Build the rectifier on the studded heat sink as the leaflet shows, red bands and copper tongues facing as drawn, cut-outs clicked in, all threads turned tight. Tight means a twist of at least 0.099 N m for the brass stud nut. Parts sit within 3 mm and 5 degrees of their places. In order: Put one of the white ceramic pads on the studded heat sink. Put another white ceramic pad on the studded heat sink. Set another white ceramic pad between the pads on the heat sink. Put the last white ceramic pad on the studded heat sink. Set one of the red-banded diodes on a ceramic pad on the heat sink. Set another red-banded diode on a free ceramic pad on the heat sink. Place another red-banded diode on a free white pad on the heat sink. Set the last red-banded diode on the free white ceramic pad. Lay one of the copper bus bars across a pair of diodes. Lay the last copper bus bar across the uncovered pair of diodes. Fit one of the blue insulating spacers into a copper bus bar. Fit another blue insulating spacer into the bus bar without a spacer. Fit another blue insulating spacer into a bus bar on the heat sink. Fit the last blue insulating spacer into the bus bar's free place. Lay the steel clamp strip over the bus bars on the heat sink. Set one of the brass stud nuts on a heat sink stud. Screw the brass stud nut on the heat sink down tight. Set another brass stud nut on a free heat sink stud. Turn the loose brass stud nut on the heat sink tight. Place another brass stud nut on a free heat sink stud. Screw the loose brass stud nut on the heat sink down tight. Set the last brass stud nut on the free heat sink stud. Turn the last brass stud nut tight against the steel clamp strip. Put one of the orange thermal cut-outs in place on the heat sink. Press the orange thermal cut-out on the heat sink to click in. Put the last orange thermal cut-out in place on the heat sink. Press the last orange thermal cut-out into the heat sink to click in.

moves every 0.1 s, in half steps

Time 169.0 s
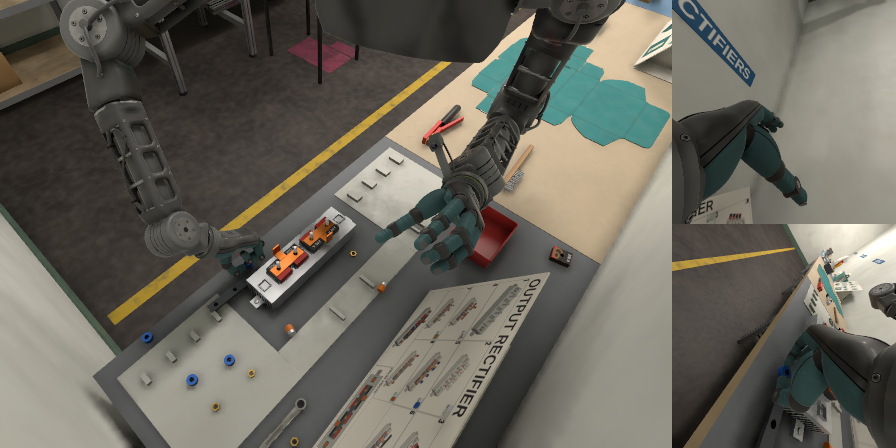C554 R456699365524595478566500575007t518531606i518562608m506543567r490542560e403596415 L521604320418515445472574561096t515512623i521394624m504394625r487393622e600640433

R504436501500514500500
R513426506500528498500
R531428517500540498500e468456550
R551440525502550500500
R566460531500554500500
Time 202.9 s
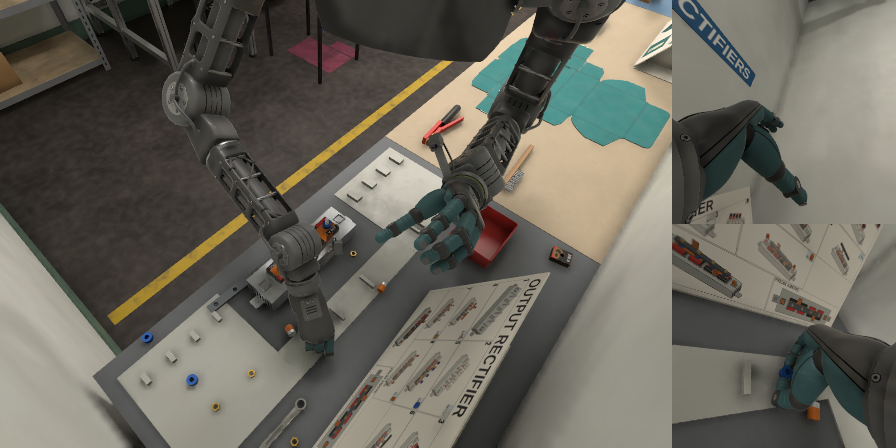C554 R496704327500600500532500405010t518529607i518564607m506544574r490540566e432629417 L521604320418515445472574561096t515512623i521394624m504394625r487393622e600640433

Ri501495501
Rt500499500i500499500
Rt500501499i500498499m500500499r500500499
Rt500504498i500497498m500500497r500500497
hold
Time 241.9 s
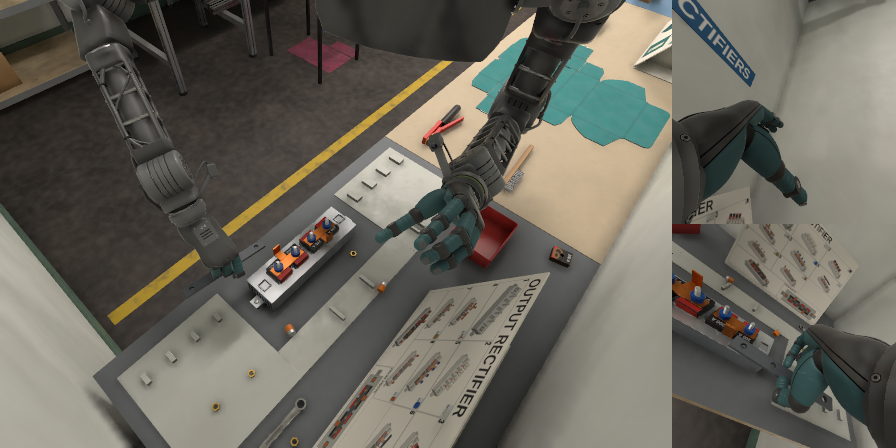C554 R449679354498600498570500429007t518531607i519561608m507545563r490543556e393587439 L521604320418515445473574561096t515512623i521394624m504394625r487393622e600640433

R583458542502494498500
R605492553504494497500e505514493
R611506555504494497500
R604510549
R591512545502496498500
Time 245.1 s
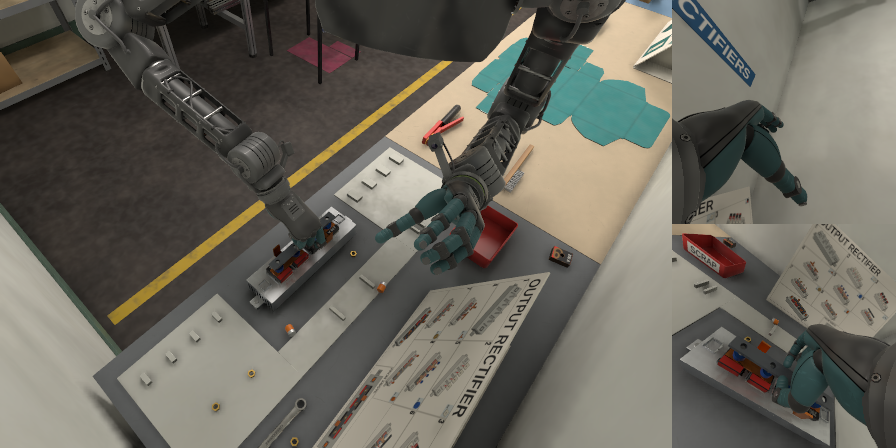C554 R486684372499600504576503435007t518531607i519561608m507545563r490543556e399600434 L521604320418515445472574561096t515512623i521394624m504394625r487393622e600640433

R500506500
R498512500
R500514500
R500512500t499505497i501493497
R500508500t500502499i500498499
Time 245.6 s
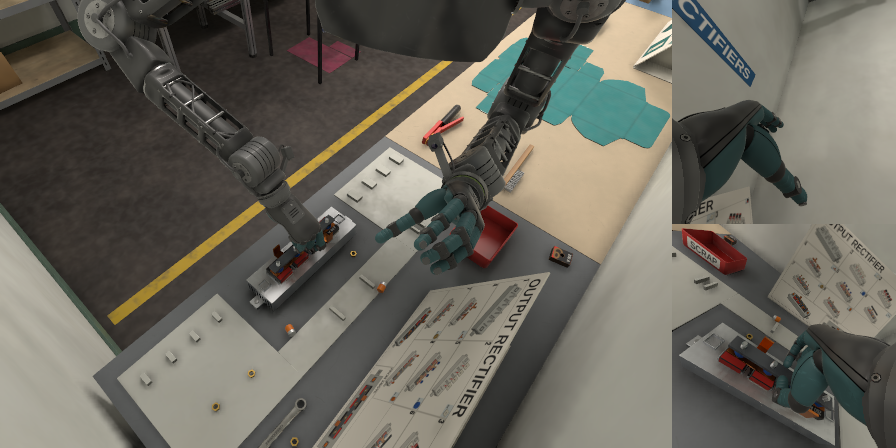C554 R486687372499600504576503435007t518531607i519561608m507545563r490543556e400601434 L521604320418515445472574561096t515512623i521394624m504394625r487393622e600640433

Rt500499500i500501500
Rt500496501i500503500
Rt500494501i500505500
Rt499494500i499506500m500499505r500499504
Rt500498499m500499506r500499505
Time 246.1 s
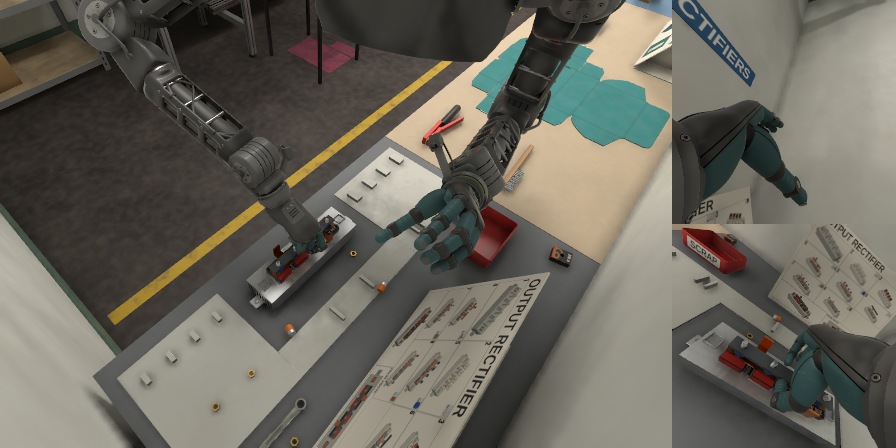C554 R486687372499600504576503435016t518525607i518567608m507544565r490542558e400601434 L521604320418515445472574561096t515512623i521394624m504394625r487393622e600640433

Rt499500499i499502500m500500506r500499505
Rm500500506r500499506
Rm500500505r500499505
Rm500499504r500499504
hold
Rr500500501
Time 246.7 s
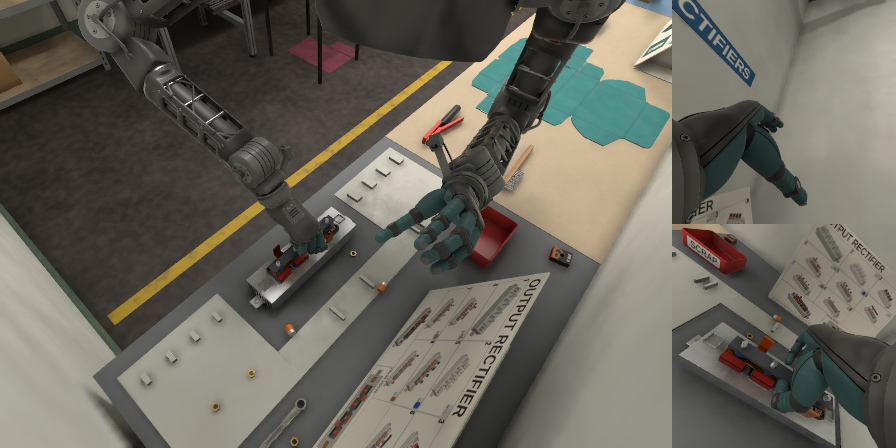C554 R486687372499600504576503435015t517525606i517568608m507543574r490540566e400601434 L521604320418515445472574561096t515512623i521394624m504394625r487393622e600640433

R500496500m500500501
R500484500
R499468496
R492454479500504500500
R483452458500510500500
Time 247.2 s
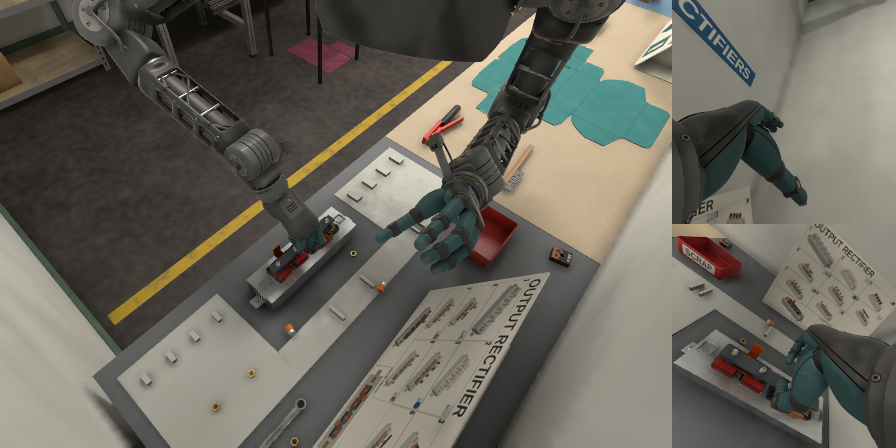C554 R485679369499600503575503434015t517525606i517568608m507543574r490540566e399599434 L521604320418515445472574561096t515512623i521394624m504394625r487393622e600640433

R471476426500516500500t500503499i500497499m500500499r500500499e499488472
R462506399498520500500t500501500i500499500m499500500r500500501e510502456
R457520386498522500500t500504499i500497499m500500499r500500499
R455520386498524498500t500499500i500500501m500500501r500500501
R455520386498526498500t500502499i500497499m500500499r500500499
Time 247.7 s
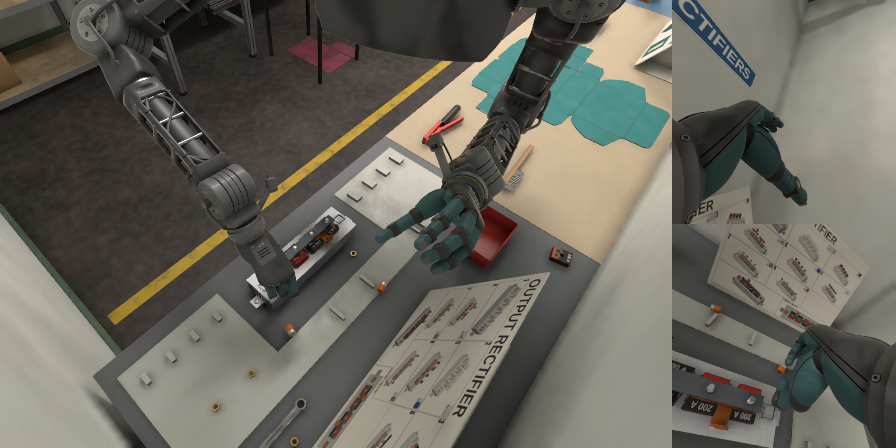C554 R474681342500600503560502420012t517528606i517566608m506543574r490540566e402600423 L521604320418515445472574561096t515512623i521394624m504394625r487393622e600640433

R455522384496526501500t500499501i500501501m500500501r500500501
R457520384496526501500
R458520388498526500500e537514443
R460524397498522500500e539510442
R466528413496516501500
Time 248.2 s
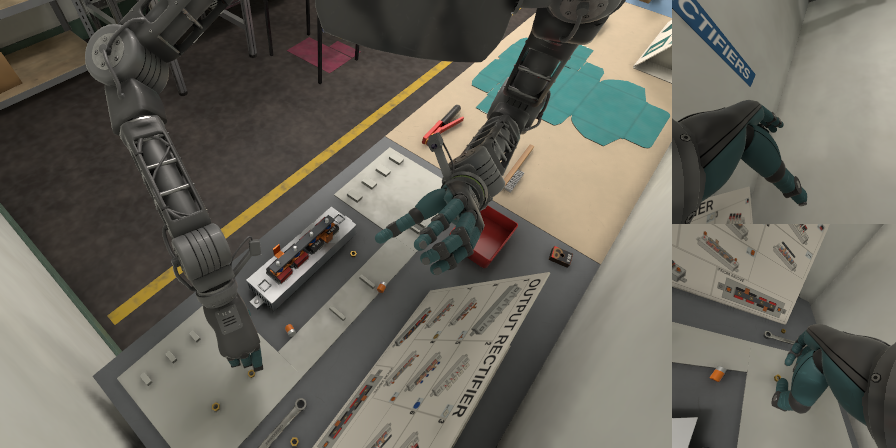C554 R464687315500600501543501410013t517527607i517567608m506543575r490540566e411604408 L521604320418515445472574561096t515512623i521394624m504394625r487393622e600640433

R478536445496512501500
R489540473498508500500
R497534492
R500522498
R498516500500502502500
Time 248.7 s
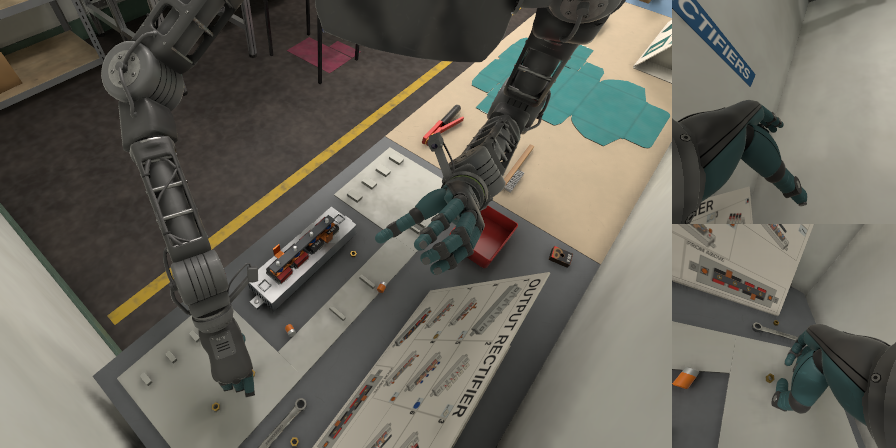C554 R461696306500600500537500407013t517527607i517567608m506543575r490540567e418608403 L521604320418515445472574561096t515512623i521394624m504394625r487393622e600640433

R498512502
R500506502
hold
hold
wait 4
R506506501
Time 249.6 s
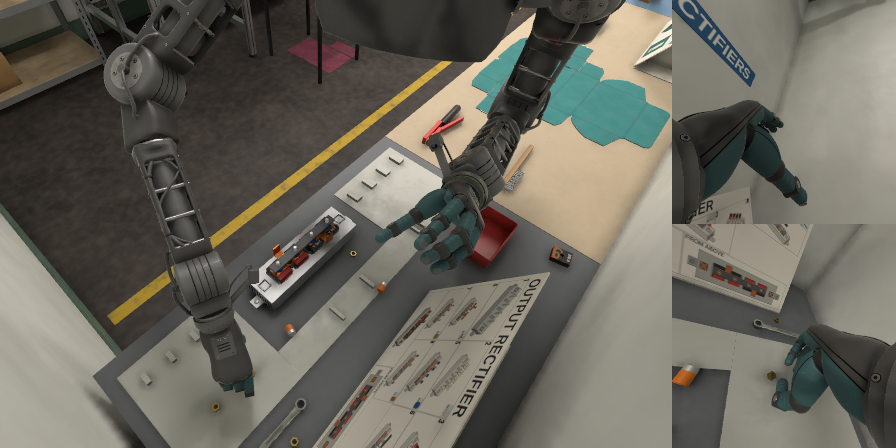C554 R461697307500600500536501407013t517527607i517567608m506543575r490540567e419609403 L521604320418515445472574561096t515512623i521394624m504394625r487393622e600640433

R511514502500498500500
R513524504
R511530502500496500500
R506528501
R502518500
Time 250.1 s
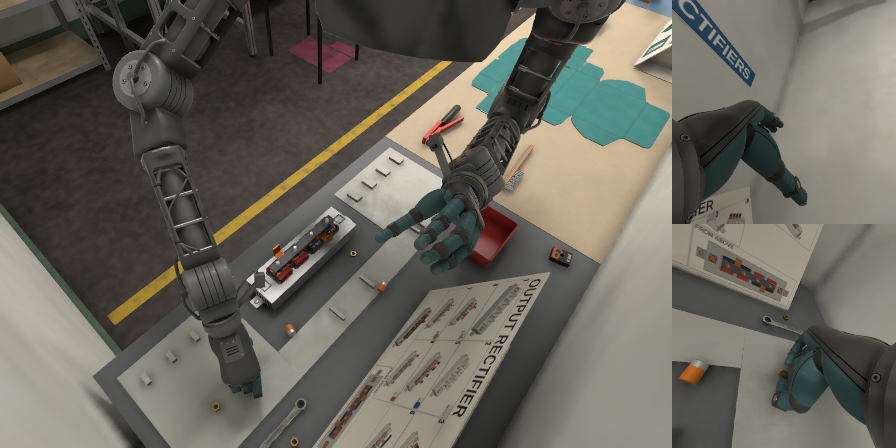C554 R463702307500600501538501408013t517527607i517567608m506543575r490540567e422611402 L521604320418515445472574561096t515512623i521394624m504394625r487393622e600640433

R500508500
hold
hold
Rt500505500i500494500
hold
hold
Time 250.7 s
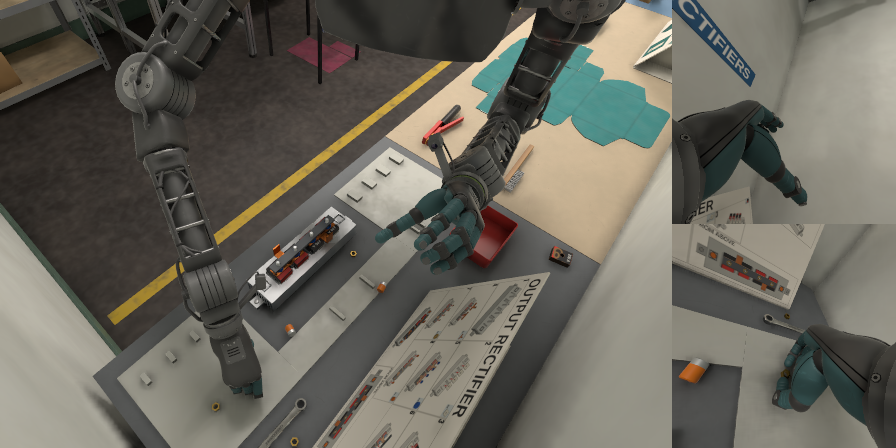C554 R463704307500600500538501408008t517531607i518563608m506543575r490540567e422612401 L521604320418515445472574561096t515512623i521394624m504394625r487393622e600640433

Ri501494500
Ri501494500
Rt501501500i501494500
Ri500499499
Rt500501498i500498498m500500499r500500499
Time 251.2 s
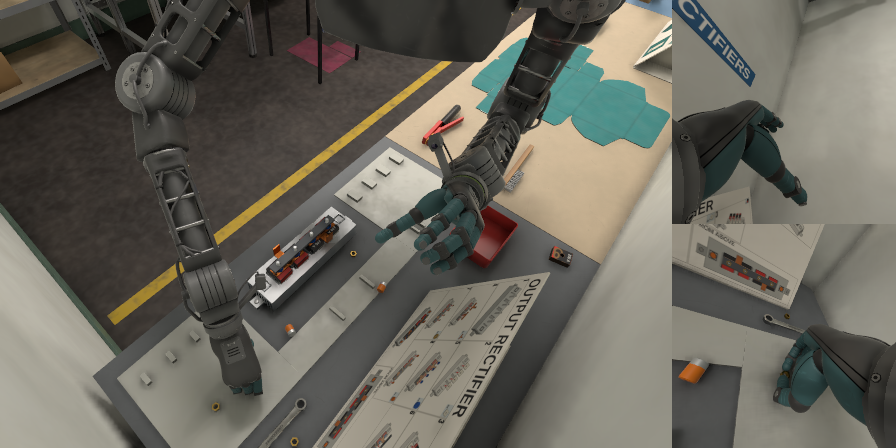C554 R463704307500600500538501408003t518532607i519557609m506543575r490540567e422612401 L521604320418515445472574561096t515512623i521394624m504394625r487393622e600640433

Rt500504497i500496497m500500497r500500497
hold
Ri501495498m500500497r500500497
Rm500500497r500500497
Ri501494497m500500497r500500497
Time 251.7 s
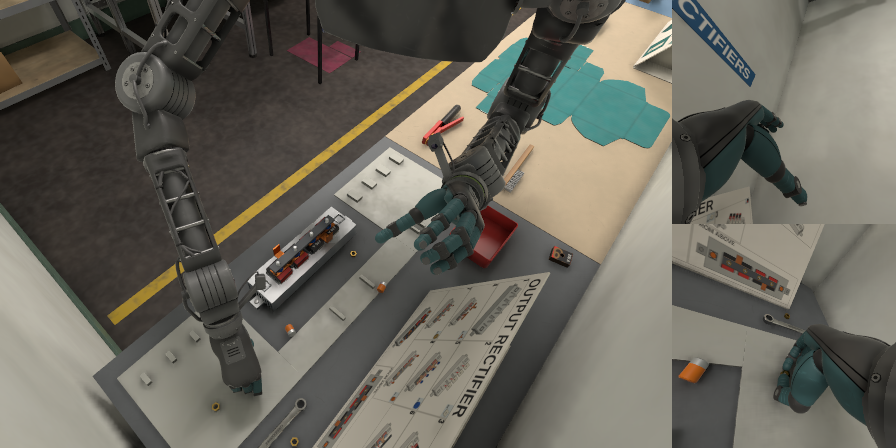C554 R463704307500600500538501408002t518534606i518557608m506543571r490540563e422612401 L521604320418515445472574561096t515512623i521394624m504394625r487393622e600640433

Rm500500497r500500497
hold
Rm500500497r500501497
R500492500
R500482502
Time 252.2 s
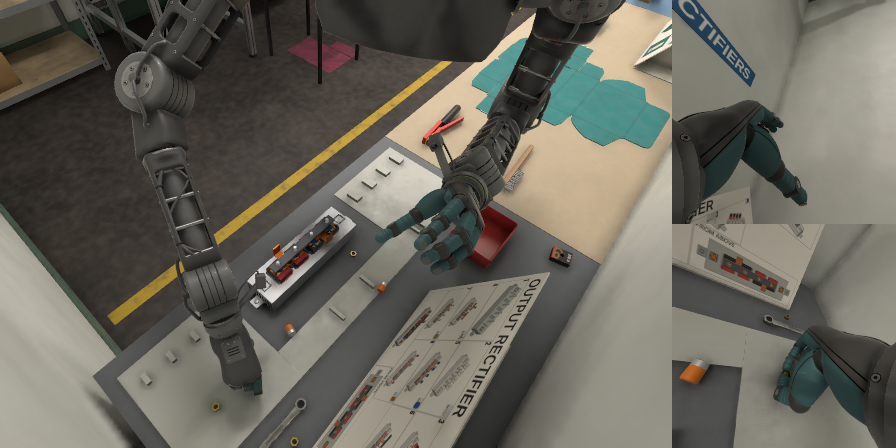C554 R464703307500600500538501408002t518534606i518557608m507543566r490541558e422611402 L521604320418515445472574561096t515512623i521394624m504394625r487393622e600640433

R501466508m500500497r500501498
R505458519
R514458546500502500500
R524462577m500501499r500501499
R530460600500504498500e452492571
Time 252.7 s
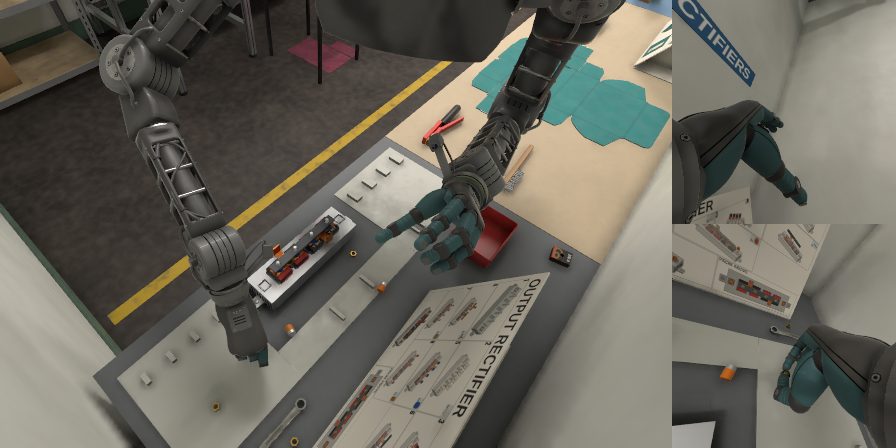C554 R467692320500600500537500407002t518534606i518557608m507544563r490543556e414609411 L521604320418515445473574561096t515512623i521394624m504394625r487393622e600640433

R532458610
R534456612500504500500
R536456611
R538456611502502500500
R534458610502502500500
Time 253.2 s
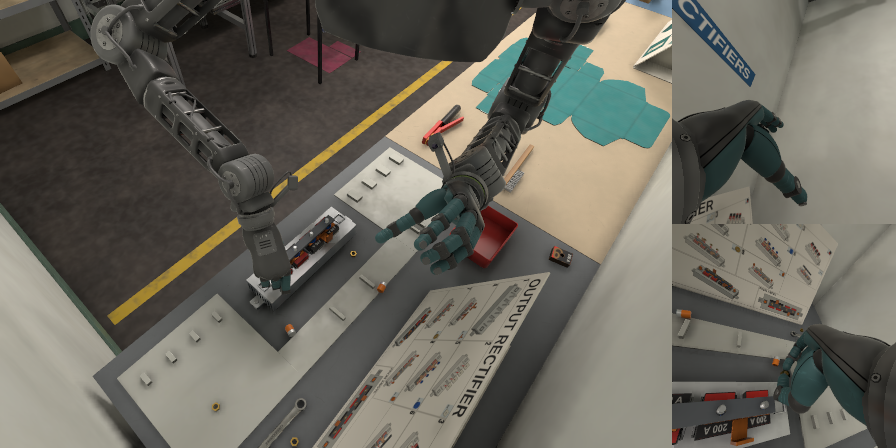C554 R475681347500600500534500406002t518534606i518557608m507544563r490543556e404607431 L521604320418515445473574561096t515512623i521394624m504394625r487393622e600640433

R532464602502504500500e481484554
R528474589e485486543
R521500561e495498531
R510524535500500500500e503508518
R504528513
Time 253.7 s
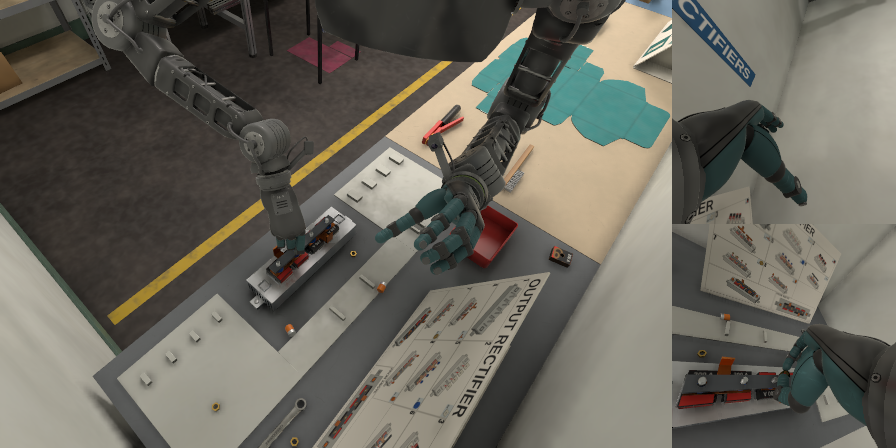C554 R481679367500600500532500405002t518534606i518557608m507544563r490543556e401605442 L521604320418515445473574561096t515512623i521394624m504394625r487393622e600640433

R503520504
R500514500
R500514500
hold
hold
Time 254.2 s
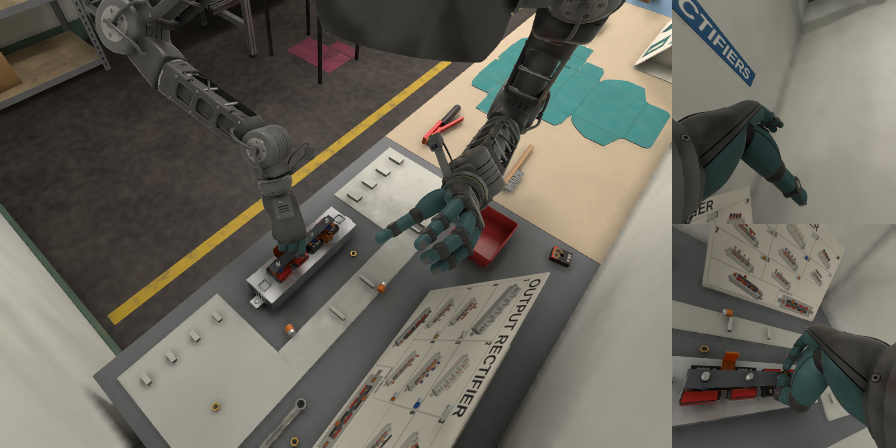C554 R481682367500600500532500405002t518534606i518557608m507544563r490543556e402607442 L521604320418515445472574561096t515512623i521394624m504394625r487393622e600640433

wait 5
R500502498t499502499m500501499
R499506496
R501508496
R502508500
R500508502
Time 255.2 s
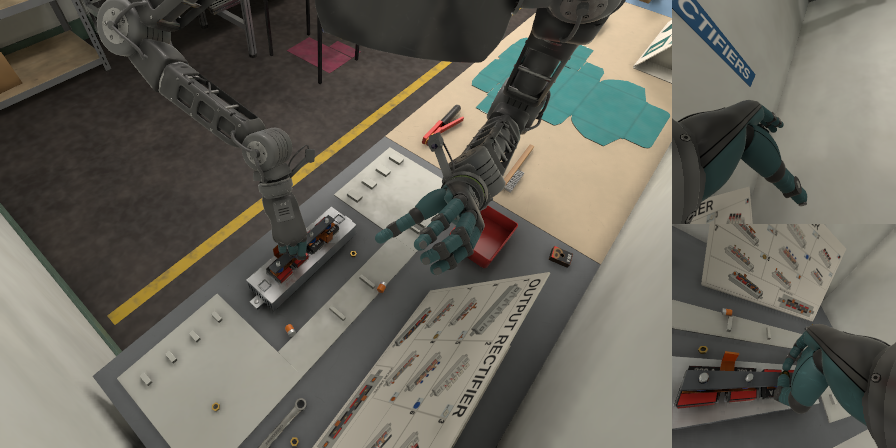C554 R482683367500600500532500405003t517533606i518557608m507545562r490543556e403608442 L521604320418515445472574561096t515512623i521394624m504394625r487393622e600640433

R498512502
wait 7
R500500500
hold
hold
hold
Ri501496498
Rt500501500i500499500
Rt500498500i500502500
Rt500496501i499504500
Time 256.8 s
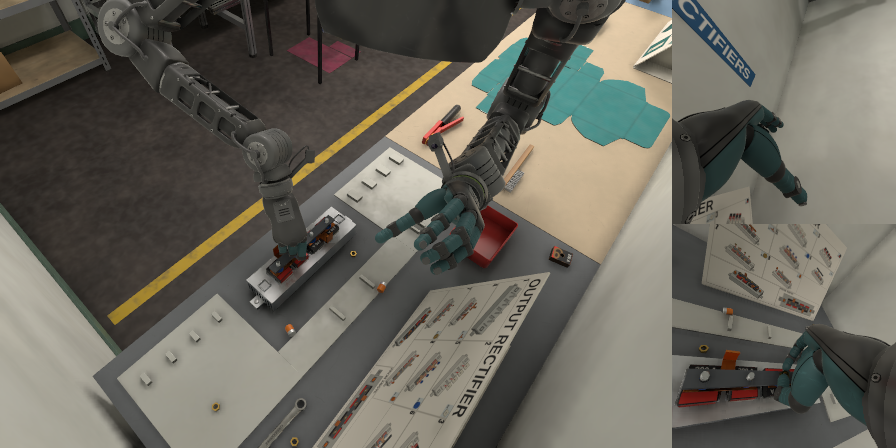C554 R482684367500600500532500405003t517533607i518557608m507545562r490543556e403608442 L521604320418515445472574561096t515512623i521394624m504394625r487393622e600640433

hold
Rt500499500i499504500m500499503r500499502
Rm500499506r500498506
Rr500497507
R504502501m500500506r500498506
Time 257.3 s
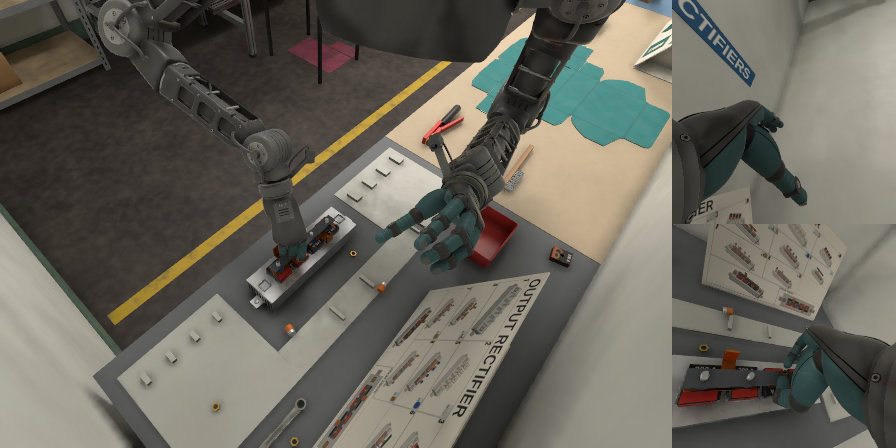C554 R482684367500600500532500405008t517531607i518563608m507544567r490541561e403608442 L521604320418515445472574561096t515512623i521394624m504394625r487393622e600640433

R516508507m500500506r500499505
R515510514r500500503
R495506519m500500502
R472502515m500500502
R463500496
